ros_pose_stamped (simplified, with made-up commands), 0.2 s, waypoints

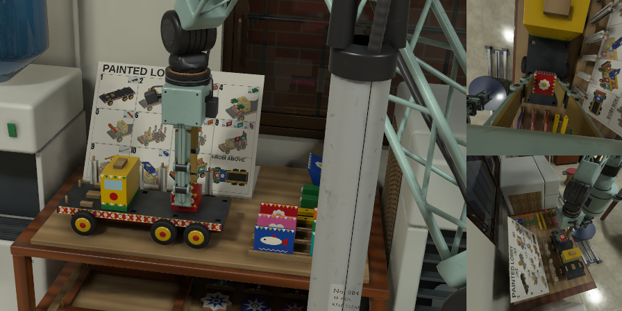R 670 508 113, 0 0 -100, 100 0 0, 55. Camera -606 243 756, 91 12 -40, 15 -99 4
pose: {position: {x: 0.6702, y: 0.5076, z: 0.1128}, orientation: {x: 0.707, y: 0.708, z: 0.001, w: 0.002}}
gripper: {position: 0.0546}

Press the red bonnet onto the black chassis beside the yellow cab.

pose: {position: {x: 0.6693, y: 0.5104, z: 0.1398}, orientation: {x: 0.705, y: 0.710, z: 0.002, w: 0.000}}
gripper: {position: 0.0449}
